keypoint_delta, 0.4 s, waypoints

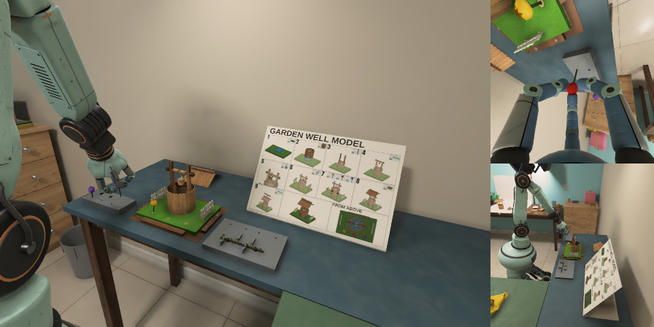R -372 347 651, -11 85 51, -98 1 -22, 17, tips 0 -15 147, 14 9 147, -15 9 147. Base. Camera 454, 2 37 93, 100 -4 0

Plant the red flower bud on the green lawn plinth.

R601492470502506489511507492t500501500i499499500m502499499 B500500500
